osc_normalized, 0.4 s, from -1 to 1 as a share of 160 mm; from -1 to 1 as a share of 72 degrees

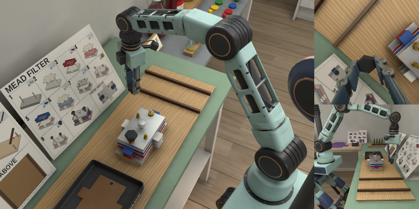R 598 -28 925, 1 1 -100, -94 35 0, 35. Base. Camera -52 665 1824, 42 -54 -73, -79 -62 1

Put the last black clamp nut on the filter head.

[-0.245, 0.086, 0.192, -0.002, -0.006, 0.660, 0.99, 0.000, 0.000, 0.000]
